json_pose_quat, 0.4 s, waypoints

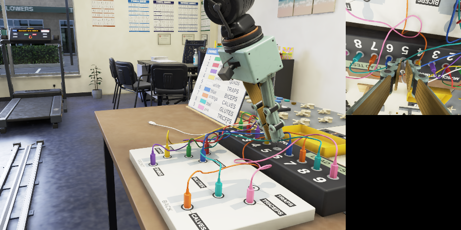R 932 -547 892, 42 0 -91, 0 100 0, 12. Base. Camera 454 -1122 1117, 33 91 -25, 94 -34 0
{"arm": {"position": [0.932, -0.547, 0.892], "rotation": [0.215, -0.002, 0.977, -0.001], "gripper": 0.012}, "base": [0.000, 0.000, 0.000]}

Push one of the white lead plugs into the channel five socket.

{"arm": {"position": [0.933, -0.546, 0.887], "gripper": 0.000}}
